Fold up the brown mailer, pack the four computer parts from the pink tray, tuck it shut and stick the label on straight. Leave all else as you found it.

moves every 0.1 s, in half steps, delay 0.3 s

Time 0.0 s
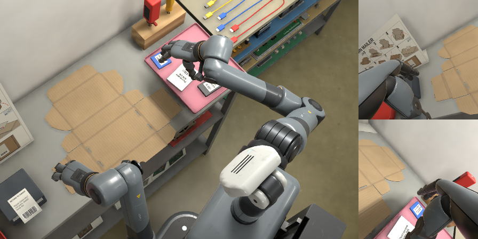C567 R536854444500600501417500556096t517487622i529606624m506607625r482607621e633842400 L467842344500600501583500444096t517513622i529394623m506393625r482393621e516866288

hold
R500496500 L500496500
R500486500e500486500 L500486500e500486500
R500470500e500470500 L500472500e501470499
R500458500e500458500 L501458499e500458500
R501448499e499456504 L501448499e496454507
R500450500e499456504 L500448500e496456507
R499456499e499458501 L499456501e499458501
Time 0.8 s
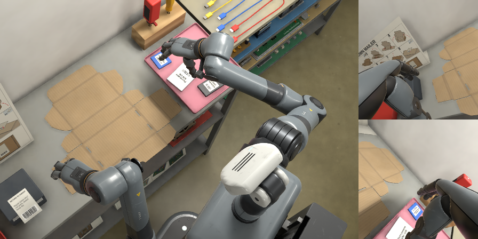C567 R536849444500600501417500556096t517487622i529606624m506607625r482607621e633839400 L467837344500600501583500444096t517513622i529394623m506393625r482393621e516862288

R500458500e500458500 L500458500e500458500
R500458500e500458500 L500458500e500458500
R501458499e500458500 L500456500e500458500
R500456500e500458500 L500458500e500458500
R500458500e500458500 L499460499e501460499
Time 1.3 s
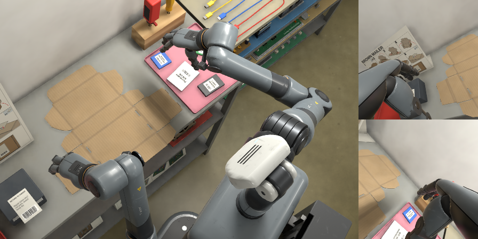C567 R536838444500600501417500556096t517487622i529606624m506607625r482607621e633827400 L467826344500600501583500444096t517513622i529394623m506393625r482393621e515850289

R500462500e501460499 L499462499e500460497
R500462500e501460499 L500462500e501460496
R500468500e501460496 L501468499e506462491
R500482500e503472494 L501480499e507474490
hold
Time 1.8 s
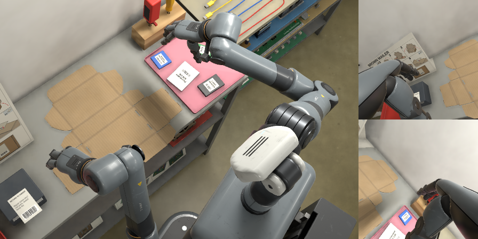C567 R536825444500600501417500556096t517487622i529606624m506607625r482607621e633816400 L467813344500600501583500444096t517513622i529394623m506393625r482393621e515839289

L500500500
R500498500
hold
hold
B500500496
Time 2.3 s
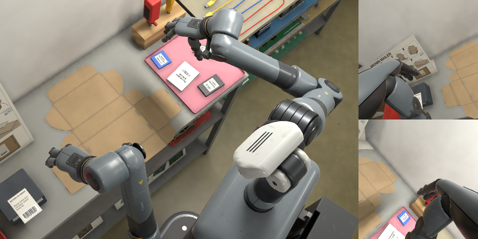C567 R536822444500600500417500556096t517487622i529606623m506607625r482607621e633810400 L467810344500600501583500444096t517513622i529394623m506393625r482393621e516834287

B499500484
B498500465
R504500501 L503500503 B497500448
B497500439
B497500439
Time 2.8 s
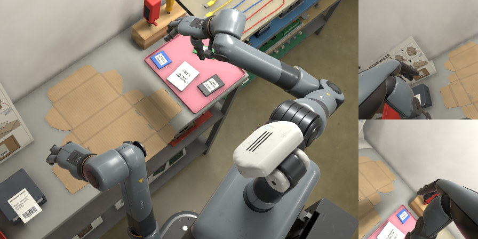C567 R540822445500600501419500559096t517487622i529606623m506607625r482607621e635810399 L468810347500600501581500441096t517513622i529394623m506393625r482393621e516834288

L500498500 B497500446
B498500460
B499500480
hold
R493500501 L497500498
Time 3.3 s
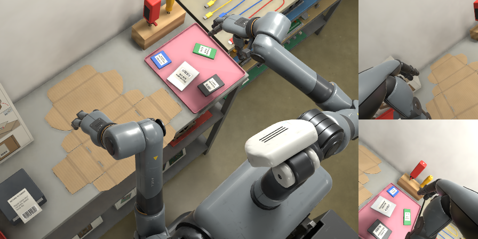C567 R570822448500600500432500573096t517487622i529606623m506607625r482607621e654810383 L480810367500600501568500427096t517513622i529394623m506393625r482393621e515834300

R496500500
hold
hold
hold
hold
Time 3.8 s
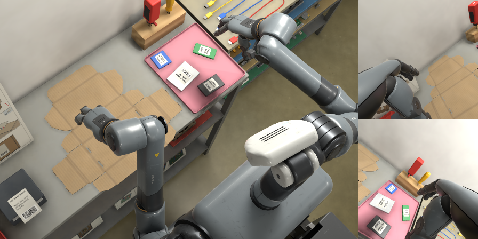C567 R575822448500600500434500576096t517487622i529606623m506607625r482607621e657810381 L482810369500600501566500424096t517513622i529394623m506393625r482393621e515834302

hold
E508509
E526529
E543548
E547552
E533537
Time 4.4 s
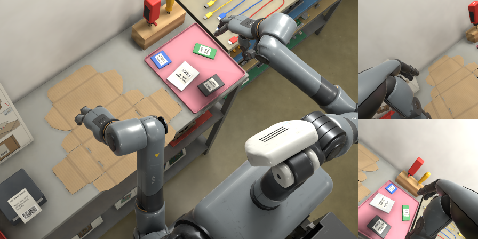C567 R575822448500600500434500576096t517487622i529606623m506607625r482607621e657810381 L482810369500600501566500425096t517513622i529394623m506393625r482393621e515834302

hold
hold
hold
hold
hold
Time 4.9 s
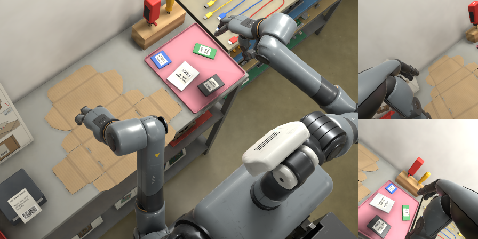C567 R575822448500600501434500576096t517487622i529606623m506607625r482607621e657810381 L482810369500600501566500425096t517513622i529394623m506393625r482393621e515834302

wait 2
L498506506500504500500
L491518519500514503500
L484534534499526504500
L476552548499538507500
L470570556503546505500
L466586560509550505500e473506458
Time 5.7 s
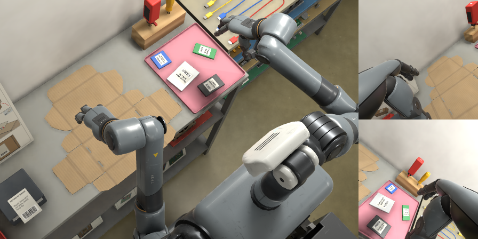C567 R575822448500600501434500576096t517487622i529606623m506607625r482607621e657810381 L481811371499600501562501422096t517513622i529394623m506393625r482393621e515834301

L461596556514550502500e468504451
L455602545521548500500e471502448
L448600535530540497500e475502446
L439594521535526496500e475500446
L427582508538514499500e475498446
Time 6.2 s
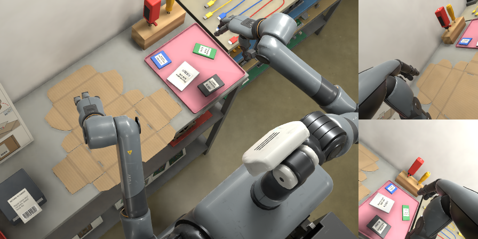C567 R575822448500600500434500576096t517487622i529606623m506607625r482607621e657810381 L473831386495600506524507403096t517513622i529394623m506393625r482393621e509835293

L420568494537504500500e478496452
L418554481533494502500e482494457
L423542475527488502500e485494463
L436530476521488503500e490494472
L455518482513490503500e493496483
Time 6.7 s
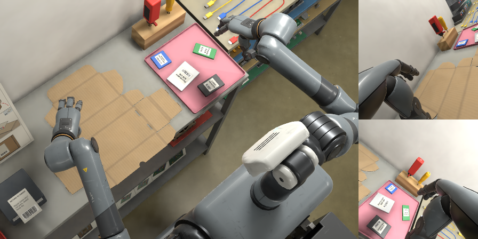C567 R575822448500600500434500576096t517487622i529606623m506607625r482607621e657810381 L457854393500594535502535406096t517513622i529394623m506393625r482393621e501834280

L475508489506494502500
hold
hold
hold
L500500500
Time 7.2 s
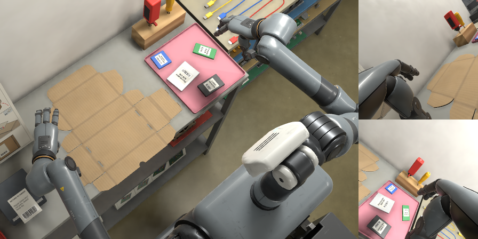C567 R575822448500600501434500576096t517487622i529606623m506607625r482607621e657810381 L442861389495587549509550414096t517513622i529394623m506393625r482393621e498833274

Lr500501500
Lr502518501
Lr504548490
Lr505562462
Lr503547450
Lr501520460
hold
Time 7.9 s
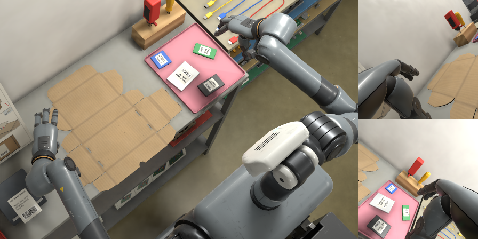C567 R575822448500600501434500576096t517487622i529606623m506607625r482607621e657810381 L442861389495587549509550414096t517513622i529394623m506393625r484414621e498833274

Lr500501494
Lr500499496
R495506503500498503500
R475526510499490507500e483520498
R447552520500478516500e463538497
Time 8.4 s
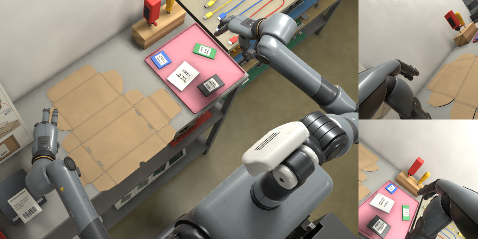C567 R575822448500600501434500576096t517487622i529606623m506607625r482607621e657810381 L442861389495587549509550414096t517513622i529394623m506393625r487461570e498833274

R414576526503468524500e441554494
R381596521508460531500e423564491
R350604507514458536500e404566488
R326602489521458537500e393562486
R317588470527462537500e391550484
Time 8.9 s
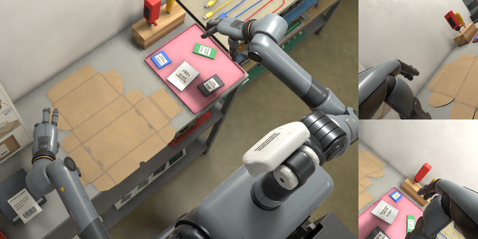C567 R564832452490599500424492565096t517487622i529606623m506607625r482607621e649817380 L442860389495587549509550414096t517513622i529394623m506393625r487460567e498833274

R326570456526470531500e400538484
R355548453524478524500e417524486
R398528461520486517500e444514488
R448512478511494509500e471506493
R484504491e490504496
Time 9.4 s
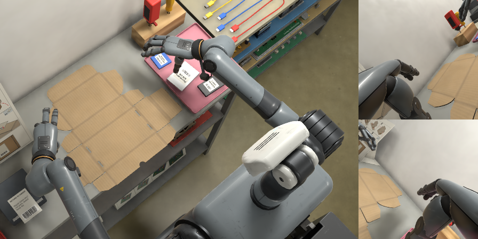C567 R518857449459591507414459531096t517487622i529606623m506607625r482607621e622831378 L442861389495587549509550414096t517513622i529394623m506393625r487460567e499833274

Re498502499
hold
hold
hold
Rr501494501 L500500500
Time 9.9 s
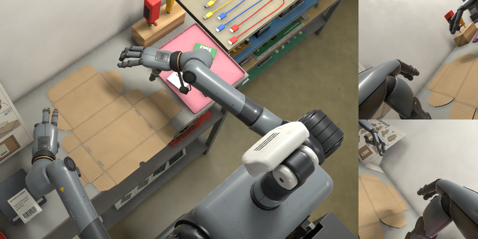C567 R504861444452587512416450521096t517487622i529606623m506607625r482607621e614833376 L442861389495587549509550414096t517513622i529394623m506393625r487460567e498833274

Rr503467498
Rr505439475
Rr504444454
Rr502469451
Rr500492472
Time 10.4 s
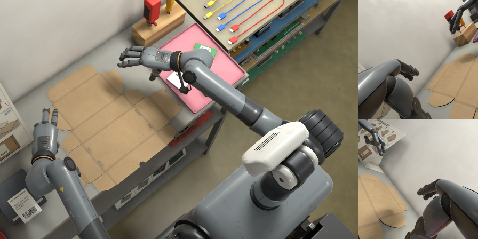C567 R504861444452587512416450521096t517487622i529606623m506607625r483596622e614833376 L442861389495587549509550414096t517513622i529394623m506393625r487460567e498833274

Rr500498491
Rr500500495
R500516500r500500496 L500518500
R500552500 L500554500
R500572500 L500572497
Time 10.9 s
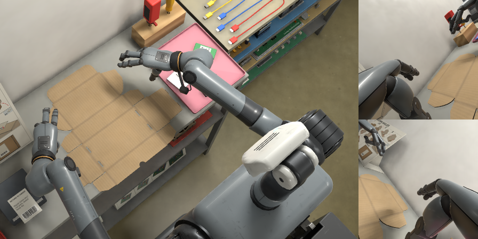C567 R504861444452587512416450521096t517487622i529606623m506607625r487540571e614833376 L442861389495587549509550414096t517513622i529394623m506393625r487460567e498833274

R500562500 L498560499
R500542500 L498540499
R501528498 L501528498
R501518498 L501518498
L501518498500500500500
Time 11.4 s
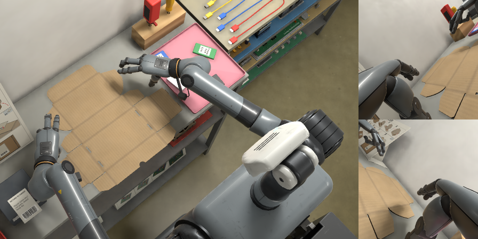C567 R504873444452587512416450521096t517487622i529606623m506607625r487540567e614833377 L441873389495587549509550414096t517513622i529394623m506393625r487460567e498833274

R499508502
hold
Lt501502499
R502506494 L507514495
R513504482t500498499e517506478 L517506483t500503499
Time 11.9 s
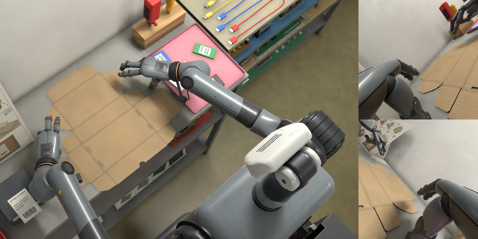C567 R505876443452587512416450521096t517488622i529606623m506607625r487540567e614833378 L442875389495587549509549413096t517512622i529394623m506393625r487460567e498833275

R528502466e530506463 L531502468
R544500450e544506453 L544500453t502506498
R550500443t501497499e552502447 L552502444
R550500443e550500446 L554502441t502505498
R540500455t501499500e541496456 L544502453
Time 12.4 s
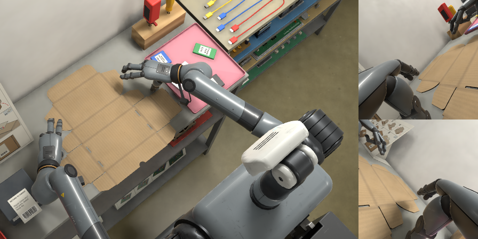C567 R506876441452587512416451521096t516489622i529606623m506607625r487540567e617834373 L443875387495587549509549413096t516510623i529394623m506393625r487460567e501833271

R520500477t500501500e521498479 L521502476
hold
Rt500501500 Lt500499500
hold
hold
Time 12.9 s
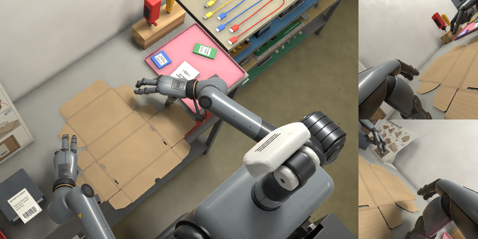C567 R518876428452587512416450521096t517486621i529606623m506607625r487540567e628834362 L455875373494587550509550414096t518515621i529394623m506393625r487460567e511833259

R505500494 L504500495t499498501
R511500488 L507500492t499498500
R512500486 L509502489t499500499
R512500486 L509502489t499502498
L507500492t499503498
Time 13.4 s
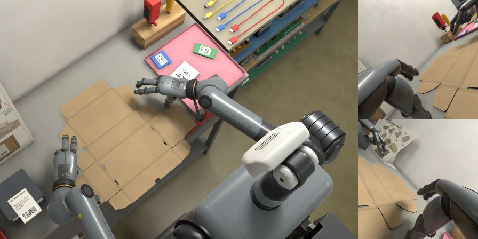C567 R518876428452587512416450521096t517487621i529606623m506607625r487540567e628834362 L455875373495587549509550414096t518514621i529394623m506393625r487460567e511833258

hold
hold
hold
Lt500501500
R500496500 L499498502t500493503i500502501m500503500
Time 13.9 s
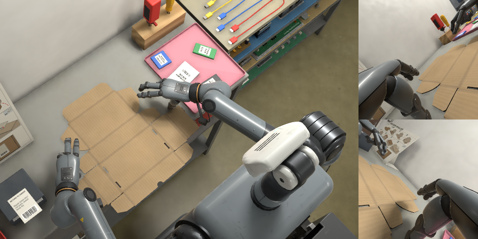C567 R521876425452587512416450521096t517487621i529606623m506607625r487540567e631833359 L457875371495587550509550414096t516515619i529394623m506393625r487460567e513833256

R497476503 L495490506t501486504i499508501m500508500
R493458499 L491484511500502500500t501483504i499511501m500512500
R486472461498498487500 L495488506501514498500i499512500m500512500
R482496418496496475500 L501498496501526498500t500493501i499511500m500512500
R478506398498494469500e481506452 L502502489504530498500i499511500m500512500
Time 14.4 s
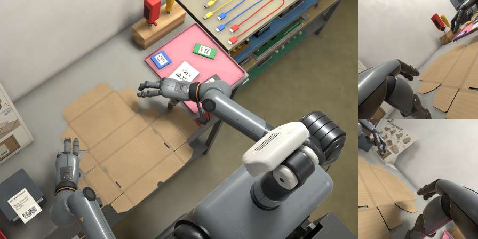C567 R520874425452587512416450521096t517487621i529606623m506607625r487540567e630833359 L456875371495587550509550414096t516510621i529397624m506396625r487460567e512833257

R479508394498494469500e494500476 L502504489504532498500t499498498i499505500m500505500
R479510397496496468500e495500490 L504502493504534498500t500493499i500505500m500505500
R482510399496496468500e487504494 L505502494503532497500t500494500i500503500m500504500r500500499
R481510401495494469500e482504505 L505504494503532497500t500499500i500502500m500502500
R481514403497494470500e480504517 L504504493504532498500t500498500i500501500m500501500
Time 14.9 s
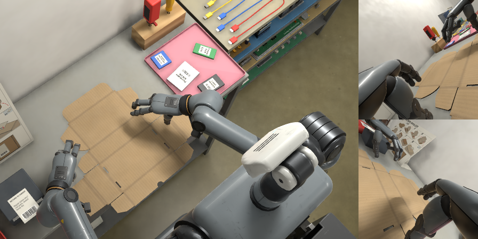C567 R516872405471595509407469519096t517487621i529606623m506607625r487540567e626835350 L457874371506586551491552415066t517497624i527415625m506414625r487460567e500829255

R489530440499496480500e492502527 L502502491504532498500t500488499i500506499m500505499r500500498
R497544479500498494500e504500517 L504502493501532498500t500498500i500499500m500501500r500500501
R504536498506500508500e517496493 L505502497501532498500i500499500m500499500r500500501
R507518498517500517500 L505502497501532498500
R505506494521500521500 L505502494503532497500t500502500i500499500
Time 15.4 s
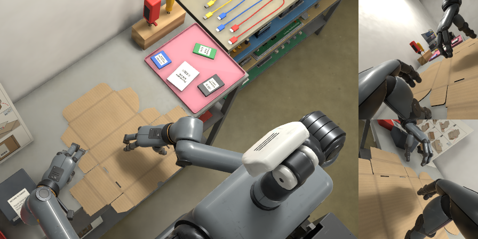C567 R512877381496600505401495516096t517487621i529606623m506607625r487540567e623836352 L459874369522583550467555423054t517489623i527418625m506418624r487460566e491827261

R505502491524500521500 L505502491503530497500
R505504494524500521500 L504506495501518498500
R505504494521500521500 L505508504500506500500
R503502497512500513500 L518506516
L530502526
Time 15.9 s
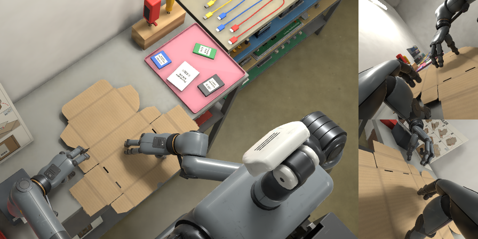C567 R513882381483597520403480514096t517487621i529606623m506607625r487540567e629834345 L461875367538582544447557438056t517489624i527417625m506417624r487460567e483825270

R500500503502500501500t500501500 L536500532
R500502503498500499500 L533500532
R499504504489500491500t500502500 L520500520
R496504507479500482500 L508500507
R493504508474500478500t500500499
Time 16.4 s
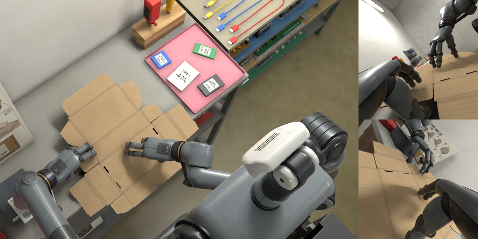C567 R513882380474592529405470511096t517486621i529606623m506607625r487540567e631832338 L466876372539582542445557439056t517490624i527417625m506417624r487460567e484826273

R493506508474500475500t500497499 L500498503
R495508506474500475500t500496498 L501484511501490498500
R495510506474498478500 L506470524504480498500t500499500
R499510504483498485500 L520466531500480500500
Rt500500501 L535472539495482503500
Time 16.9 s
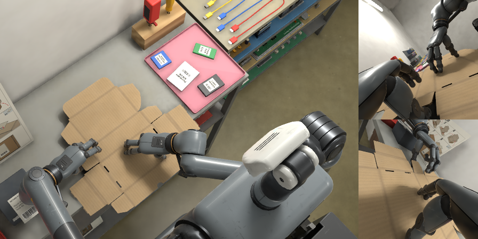C567 R513883381489599512402487515096t517486620i529606623m506607624r487540567e627835350 L469876374539582542445557439057t517490623i527417625m506417624r487460567e485826274

Rt500503503 L542490543491486508500t500498500
L541506544485490511500
L534522537485490511500t500497500
Rt500502501m500498502 L526528531488490508500
L517530520490490505500
